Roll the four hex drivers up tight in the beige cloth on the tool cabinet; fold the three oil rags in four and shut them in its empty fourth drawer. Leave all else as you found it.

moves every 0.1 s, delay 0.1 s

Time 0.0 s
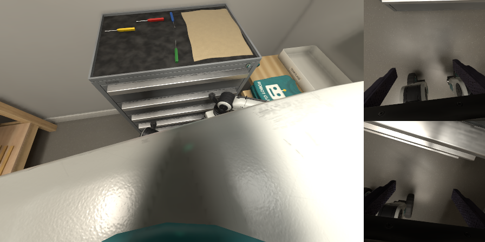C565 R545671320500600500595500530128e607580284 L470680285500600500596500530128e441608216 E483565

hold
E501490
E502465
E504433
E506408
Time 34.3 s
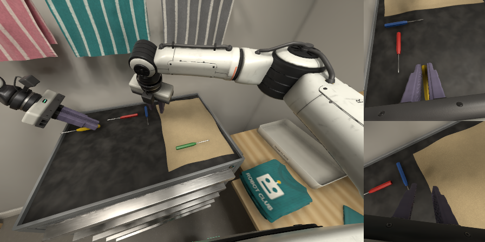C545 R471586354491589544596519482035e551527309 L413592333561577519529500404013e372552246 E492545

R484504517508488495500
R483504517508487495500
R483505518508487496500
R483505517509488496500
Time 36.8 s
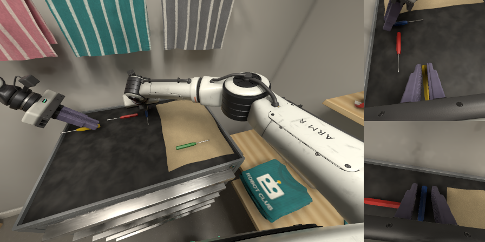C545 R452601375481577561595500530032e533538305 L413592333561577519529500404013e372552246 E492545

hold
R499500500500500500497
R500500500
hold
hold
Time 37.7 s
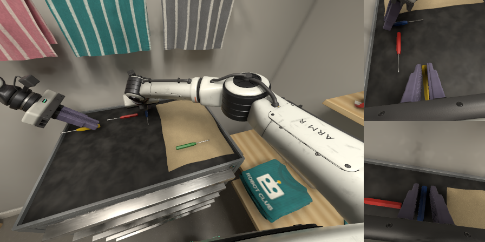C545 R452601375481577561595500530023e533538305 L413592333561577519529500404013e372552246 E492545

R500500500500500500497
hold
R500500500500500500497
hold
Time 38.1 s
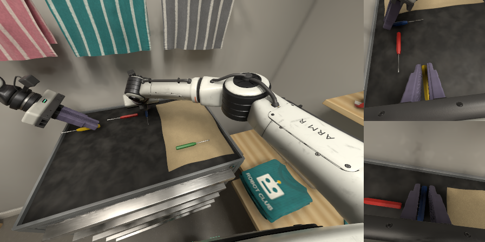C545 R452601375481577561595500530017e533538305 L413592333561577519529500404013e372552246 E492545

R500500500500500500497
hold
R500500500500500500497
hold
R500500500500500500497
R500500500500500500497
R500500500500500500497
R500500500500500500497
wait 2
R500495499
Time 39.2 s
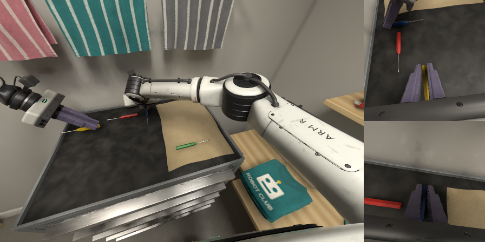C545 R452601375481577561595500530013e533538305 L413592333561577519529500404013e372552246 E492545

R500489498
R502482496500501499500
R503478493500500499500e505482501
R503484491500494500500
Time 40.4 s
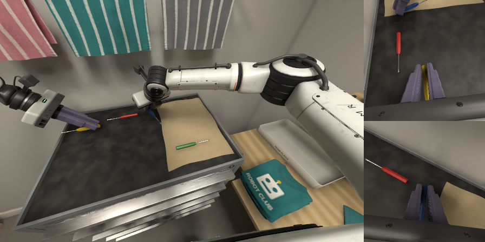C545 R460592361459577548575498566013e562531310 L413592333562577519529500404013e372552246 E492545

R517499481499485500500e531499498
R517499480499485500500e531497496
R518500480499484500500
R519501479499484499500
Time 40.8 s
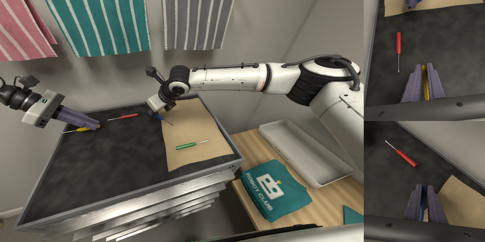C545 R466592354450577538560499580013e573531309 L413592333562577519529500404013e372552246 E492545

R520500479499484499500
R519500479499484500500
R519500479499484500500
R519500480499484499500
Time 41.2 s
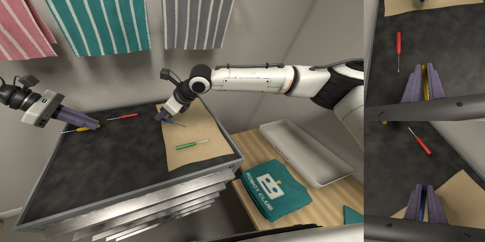C545 R476592343442578523536500593013e588533305 L413592333562577519529500404013e372552246 E492545

R519500480499484499500
R518500480499484500500
R517500480499484500500e515504493 Le500500500
R515501481499484499500
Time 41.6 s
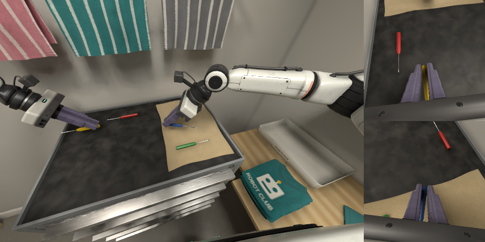C545 R484592335438578507513501599013e597536302 L413592333562577519529500404013e372552246 E492545

R514500482500484499500
R513500483500484500500
R511501483499485500500
R509504485500488500500
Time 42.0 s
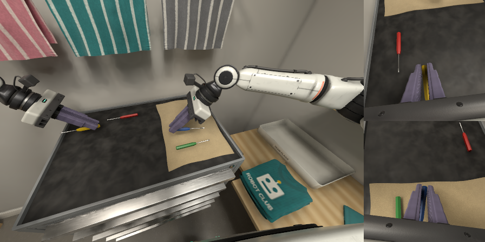C545 R490592328438579494491501600013e600538300 L413592333561577519529500404013e372552246 E492545

R508507487500490501500
R507511488500492502500
R505513491500493502500
R502514494500495502500
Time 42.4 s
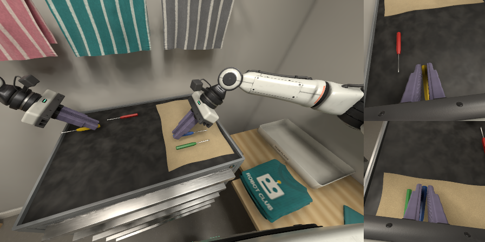C545 R494595321439577483474501597013e602543298 L413592333561577519529500404013e372552246 E492545

R500513498
R500509501
R500506501500501499505
R500503500
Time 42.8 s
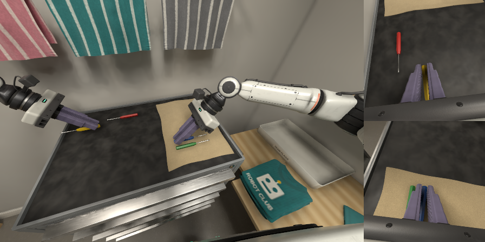C545 R494600320438577481471500596013e602545298 L413592333561577519529500404013e372552246 E492545

R500501500500500500500
hold
R501500500
Re501495500
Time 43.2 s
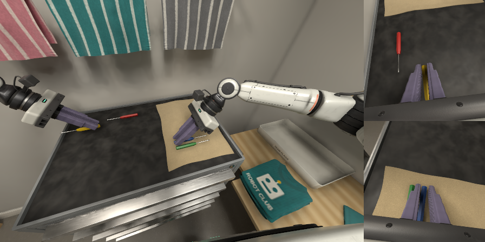C545 R494601320439577482471500596018e602545298 L413592333561577519529500404013e372552246 E492545

hold
hold
hold
R500498500 L506499499
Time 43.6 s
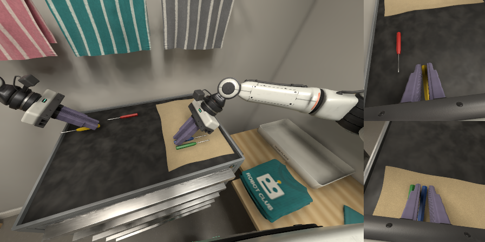C545 R494601320439577482471500596018e602544298 L413591333561577519529500404013e372552246 E492545

R500496500 L514499497
R500493500 L526498495
R501491501 L537497494
R502490501 L542497494
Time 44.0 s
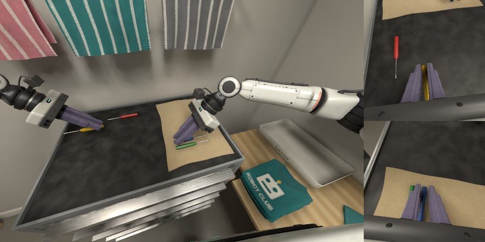C545 R494598320439577482471500596018e603543298 L422591331561577519529500404013e372552245 E492545

R503491501 L542497494
R503492500 L541498494500501499500
R503492500501499500503 L541498494e504500508
R506493501501499498500 L542498495
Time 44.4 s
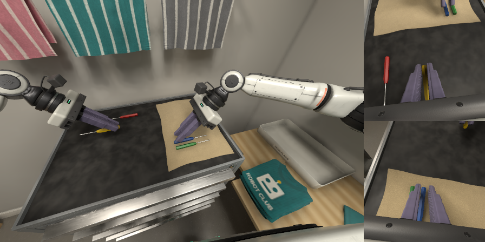C545 R496594321439577482471500596018e603541298 L440590329562577518529500404013e373553248 E492545

R509494502501500496505 L542498495
R514495503501500496500 L542499496
R518495502501500496506 L542499497
R522494502501500496500 L543499497
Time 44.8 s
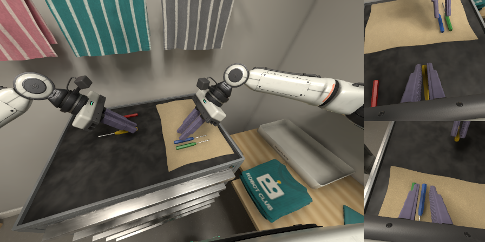C545 R501592322443580483471500596026e606539296 L459589327562576518529500404013e377555255 E492545

R525494502502500495500 L543499497
R528495503502500495500 L545500498
R530495503501500495505 L547501499e521500525
R532496502501500495500 L548500499
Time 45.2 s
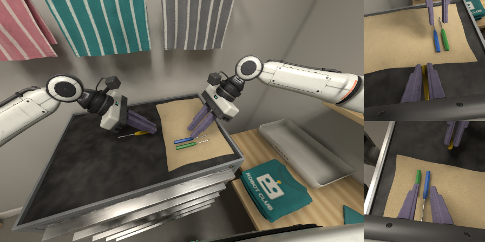C545 R512590323448584485471499596031e611536292 L479589326562576518528500404013e386556265 E492545

R532496502501500495500 L548500498
R532497502501500496500e513494487 L548501498
R532498502501500496505e512494487 L547502500
R532499501501500495500e512496487 L545501501
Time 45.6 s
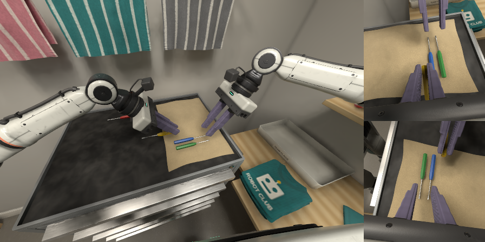C545 R526588324454588487471499596036e617534286 L500590326562576518528500404013e398557277 E492545

R530499501501500495500 L542502500
R528499501502500494500 L539501501
R527501500502500493503 L536503501
R527501499502500493500 L532502503
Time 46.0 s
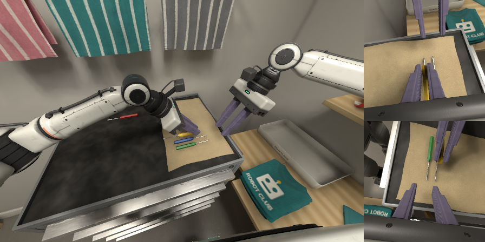C545 R539588324461592489471499596039e621533281 L518591326562577518528499404013e412557284 E492545

R527503498502500493500 L528503503
R527503498502500493500 L523506503
R526503498501500493500 L518510503
R519502498501500494500 L511509502
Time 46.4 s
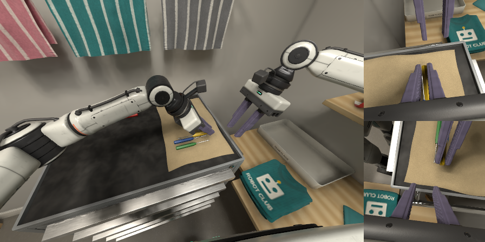C545 R551589324471595492472499596039e625533277 L530593327562576518528500404013e421558287 E492545

R512502499 L506506501
L502503501
R501500500500499499500
L500500500
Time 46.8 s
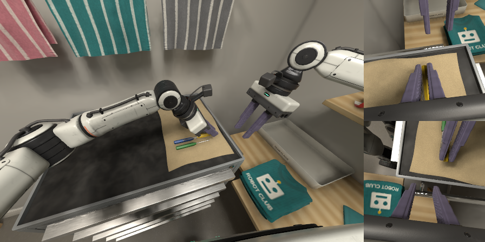C545 R556589323475596493471500596039e626533276 L533596328562576518528500404013e423559287 E492545

R500500501500500500500
hold
L500501500
L500503500
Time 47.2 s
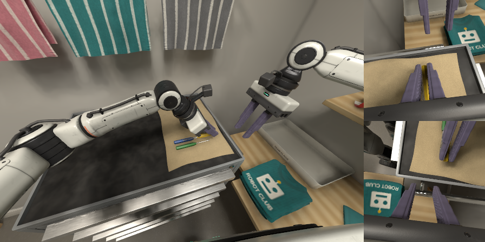C545 R556589323475597493471500596039e626533276 L533596328562576518528500404013e423559287 E492545

L500506500
L499508500
L499509501
L500508500e499500500
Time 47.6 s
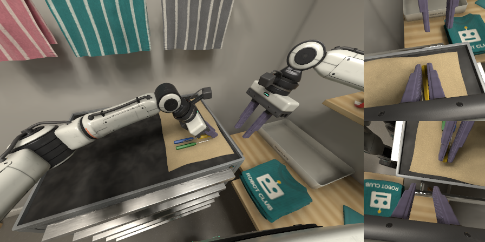C545 R556589323475597493471500596039e626533276 L533598328562576518528500404013e423561287 E492545

L500506500
L500504500500499501505
hold
hold
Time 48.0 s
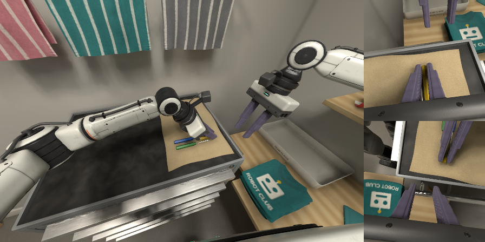C545 R556589323475597493471500596039e626533276 L533601328561577519529500404013e423561287 E492545

hold
hold
hold
L500497500
L500494500
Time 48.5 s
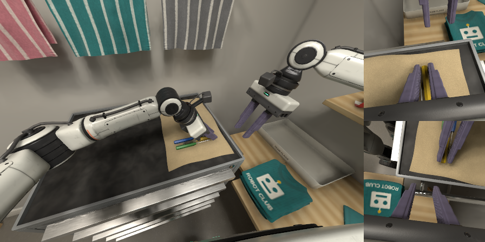C545 R556589323475597493471500596039e626533276 L533600328561577519529500404018e423560287 E492545

L499488500
L499484499500501499500
L498486499
L496490500500500500503
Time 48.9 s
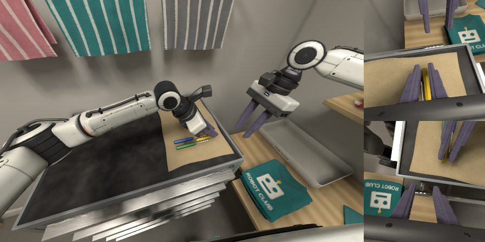C545 R556589323475597493471500596039e626533276 L532595328562576518529500404018e422559287 E492545

L492493501
L487496502500500500504
L479498504
L472498507
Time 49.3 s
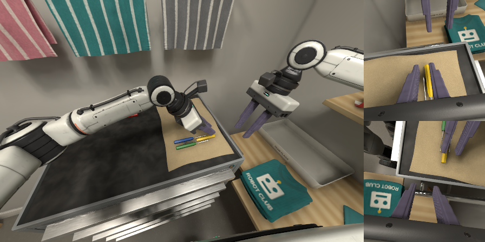C545 R556589323475597493471500596039e625533276 L526592329562576519529500404022e417557286 E492545

L466498508
L461498510500501500503
L456499512
L453499513500500500500
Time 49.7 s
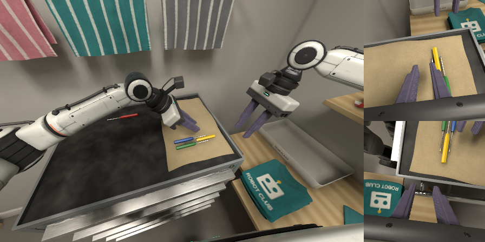C545 R556589323475597493471500596039e626533276 L512591332562576518528500404025e409558283 E492545

L451499514e472496484
L449499515500500500504
L449499516
L449500516
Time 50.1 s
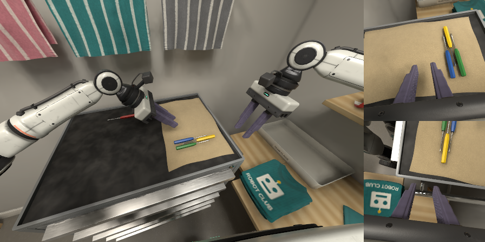C545 R556589323475597493471500596039e626533276 L487591339562576518528500404029e394557274 E492545

L451499517
L453500517500500501504
L457500517
L461500517
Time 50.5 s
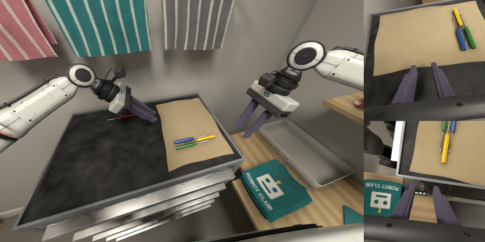C545 R556589323475597493471500596039e626533276 L466591346562576518528500404033e390556270 E492545

L466500516
L471501516
L474502518
L474504519e505493507
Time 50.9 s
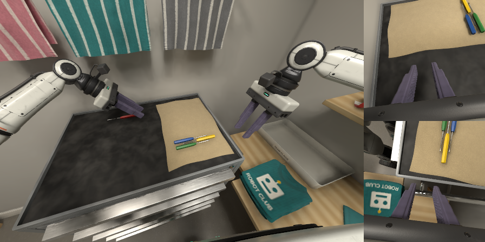C545 R556589323475597493471500596039e626533276 L452591354562576518528500404033e390555271 E492545

Re500498500 L476506518
L480506516
L486507511
L492509507
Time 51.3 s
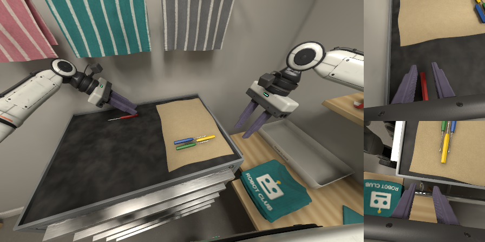C545 R556590323475597493471500596039e626533276 L443594360562576518528500404033e394553274 E492545

L496509504
L499511501
L500512500
L500513500
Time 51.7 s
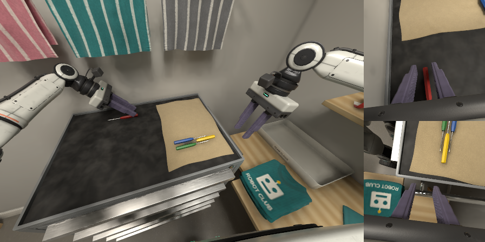C545 R556590323475597493471500596039e626533276 L442599361562576518528500404033e394555274 E492545

L500510500
L501506500
L500503500
L500501500
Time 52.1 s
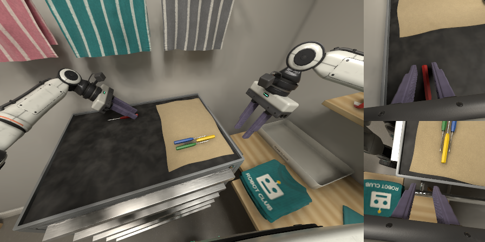C545 R556590323475597493471500596039e626533276 L442602361562576518528500404033e395556274 E492545

hold
L500499500500500500497
hold
hold
L500500500500500500497
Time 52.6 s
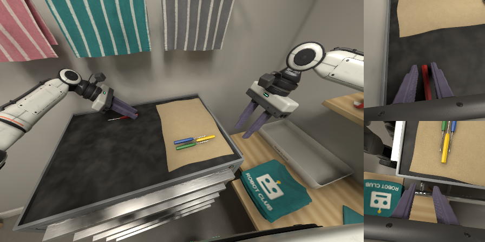C545 R556590323475597493471500596039e626533276 L442602361562576518528500404030e395556274 E492545

hold
L500500500500500500497
hold
L500500500500500500497
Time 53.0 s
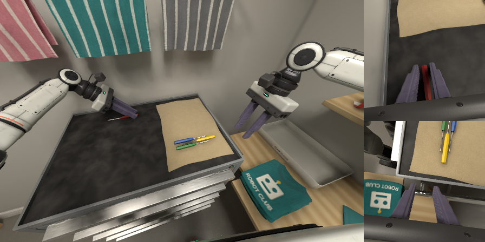C545 R556590323475597493471500596039e626533276 L442602361562576518528500404024e395556274 E492545

hold
L500500500500500500497
hold
L500500500500500500497
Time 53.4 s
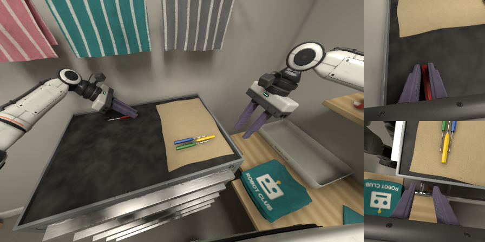C545 R556590323475597493471500596039e626533276 L442602361562576518528500404018e395556274 E492545

hold
L500500500500500500497
hold
L500500500500500500497
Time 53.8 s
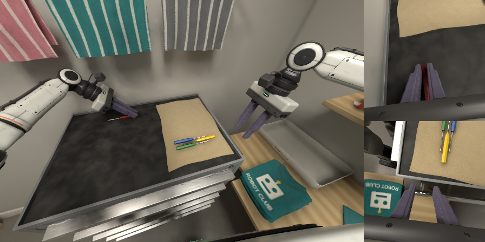C545 R556590323475597493471500596039e626533276 L442602361562576518528500404013e395556274 E492545

hold
L500500500500500500497
L500500500500500500497
hold
L500500500500500500497
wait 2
L501496499
L502491499500499500500
L505483497
L509478495
L513483494
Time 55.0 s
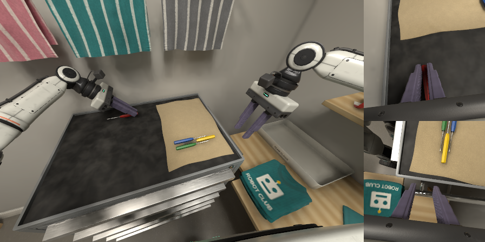C545 R556590323475597493471500596039e626533276 L444597360562577519529500404013e393554273 E492545

L517492493
L523498491
L529499489
L535499487
